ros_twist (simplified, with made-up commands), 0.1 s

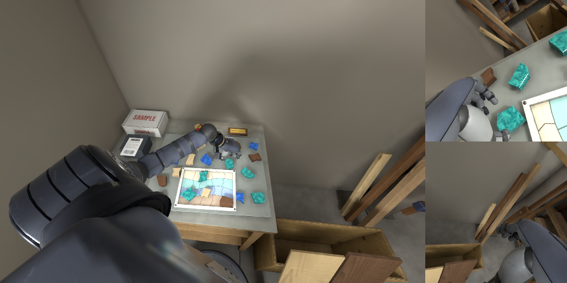R 488 -363 438, 0 0 -100, 100 0 0, 96, tips 15 -12 123, 21 106 124, 4 106 125, -13 107 122, -28 104 102. L 511 274 63, 0 0 -100, -78 63 0, 30, tips 15 -15 124, 15 -78 125, 6 -43 74, -10 -40 66, -22 -40 60. Head 40 50. Camera 110 50 736, 49 41 -77, 64 -77 0

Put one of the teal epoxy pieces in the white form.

right_twist: {linear: {x: 0.000, y: 0.000, z: 0.000}, angular: {x: 0.00, y: 0.00, z: 0.00}}
right_gripper: {position: 0.096}
right_thumb: {thumb_x: 0.000, thumb_y: 0.000, thumb_z: 0.000}
right_index: {index_x: 0.000, index_y: 0.000, index_z: 0.000}
right_middle: {middle_x: 0.000, middle_y: 0.000, middle_z: 0.000}
right_ring: {ring_x: 0.000, ring_y: 0.000, ring_z: 0.000}
right_little: {little_x: 0.000, little_y: 0.000, little_z: 0.000}
left_twist: {linear: {x: 0.002, y: 0.002, z: -0.003}, angular: {x: 0.00, y: 0.00, z: 0.00}}
left_gripper: {position: 0.030}
left_thumb: {thumb_x: 0.000, thumb_y: 0.000, thumb_z: 0.000}
left_index: {index_x: 0.000, index_y: 0.000, index_z: 0.000}
left_middle: {middle_x: 0.000, middle_y: 0.000, middle_z: 0.000}
left_ring: {ring_x: 0.000, ring_y: 0.000, ring_z: 0.000}
left_little: {little_x: 0.000, little_y: 0.000, little_z: 0.000}
head: {pan: 0.00, tilt: 0.00}
